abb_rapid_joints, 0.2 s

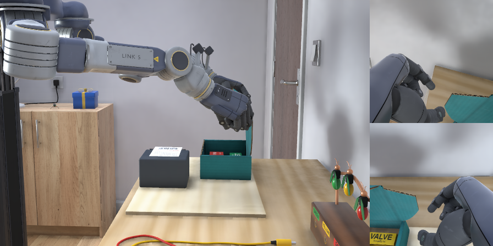R joints 61 81 -96 93 68 -34 69, 597 -197 169, 17 60 -78, 96 -27 1, 18, tips 15 23 124, 15 70 126, 7 43 74, -10 40 66, -21 39 60. L joints 54 68 -87 91 43 -40 91, 636 161 174, 33 -66 -67, -89 -45 0, 18, tips 15 -24 125, 16 -70 125, 6 -43 74, -10 -40 66, -21 -39 59. Torso joints 572. Base. Camera 524 -1268 347, -5 99 -16, 100 5 0
T_ROB_R: MoveAbsJ [61.3,81.1,-96.0,93.1,67.8,-34.0,68.9], vmax, fine, tool0;
T_ROB_R: g_MoveTo 18.3;
T_ROB_R: Set_thumb [14.9,23.5,124.3];
T_ROB_R: Set_index [15.4,70.4,125.6];
T_ROB_R: Set_middle [6.7,43.2,73.9];
T_ROB_R: Set_ring [-9.7,40.4,66.1];
T_ROB_R: Set_little [-20.9,39.1,60.0];
T_ROB_L: MoveAbsJ [53.9,68.4,-87.3,91.2,43.3,-39.6,91.4], vmax, fine, tool0;
T_ROB_L: g_MoveTo 17.6;
T_ROB_L: Set_thumb [15.3,-23.9,124.7];
T_ROB_L: Set_index [15.5,-69.8,125.3];
T_ROB_L: Set_middle [6.4,-43.3,74.0];
T_ROB_L: Set_ring [-9.7,-40.3,66.1];
T_ROB_L: Set_little [-21.5,-38.8,59.5];
Set_torso [572.5];
Set_base [0.0,0.0,0.0];

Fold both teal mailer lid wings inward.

T_ROB_R: MoveAbsJ [61.6,75.9,-93.8,94.6,54.3,-35.4,83.3], vmax, fine, tool0;
T_ROB_R: g_MoveTo 18.4;
T_ROB_R: Set_thumb [15.0,23.4,124.3];
T_ROB_R: Set_index [15.3,70.5,125.6];
T_ROB_R: Set_middle [6.6,43.5,73.2];
T_ROB_R: Set_little [-20.6,39.1,60.1];
T_ROB_L: g_MoveTo 18.0;
T_ROB_L: Set_thumb [15.4,-23.7,124.8];
T_ROB_L: Set_index [15.4,-70.1,126.0];
T_ROB_L: Set_middle [6.3,-43.4,73.6];
T_ROB_L: Set_ring [-9.7,-40.4,66.2];
T_ROB_L: Set_little [-21.3,-38.8,59.5];
Set_base [0.0,-0.1,0.0];
